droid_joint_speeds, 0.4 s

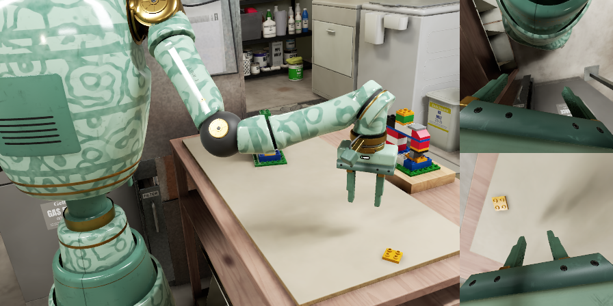R joints -32 20 94 83 86 -129 -16, -105 -665 842, 2 -1 -100, 38 93 0, 43. L joints -1 3 -46 105 38 -121 86, 244 32 713, 0 0 -100, 0 100 0, 110. Torso joints 345. Base. Camera -903 -473 1321, 91 10 -41, 7 -99 -8

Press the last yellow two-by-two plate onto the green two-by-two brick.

[-0.21, 0.33, 0.24, -1.11, -0.41, 0.73, -0.84, 0.61, 0.00, 0.00, 0.00, 0.00, 0.00, 0.00, 0.00, 0.00, 0.000, 0.000, 0.000, 0.000]
